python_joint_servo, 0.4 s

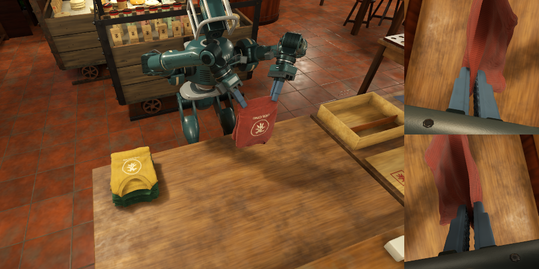R joints 125 25 -98 65 -61 73 -53, 593 -76 1140, 41 44 -80, 89 -1 45, 7. L joints 116 22 -82 64 -75 79 -49, 593 51 1138, 41 -44 -80, -89 0 -45, 7. Torso joints 260. Base. Camera 1260 -441 1691, -70 22 -68, 32 95 -2
right.servo_j([2.177, 0.439, -1.702, 1.136, -1.068, 1.274, -0.929])
right.gripper.move(0.007)
left.servo_j([2.030, 0.380, -1.432, 1.112, -1.300, 1.386, -0.853])
left.gripper.move(0.007)
torso.move(0.260)
base.move(0.000, 0.000, 0.000)

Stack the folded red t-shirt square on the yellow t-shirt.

right.servo_j([2.176, 0.438, -1.702, 1.133, -1.069, 1.274, -0.933])
right.gripper.move(0.005)
left.servo_j([2.030, 0.379, -1.432, 1.112, -1.302, 1.384, -0.853])
left.gripper.move(0.004)
base.move(0.001, -0.012, 0.000)
